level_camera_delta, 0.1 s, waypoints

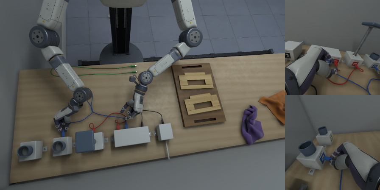R -303 877 64, 0 65 -76, -100 -7 -5, 0, tips 13 42 124, 16 58 126, 7 44 65, -10 42 58, -22 41 52. L 6 821 143, -69 57 -43, -41 19 89, 12, tips 15 -28 124, 15 -66 126, 7 -43 74, -10 -40 66, -21 -39 59. Base. Camera 907, 12 95 29, 99 -13 0

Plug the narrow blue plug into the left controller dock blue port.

R508497488499499499500t503505499i501491497m500500500r500500500l500500500 L500501498500500500499t500500500i499500500m500500500r500500500l500500500 B500500501
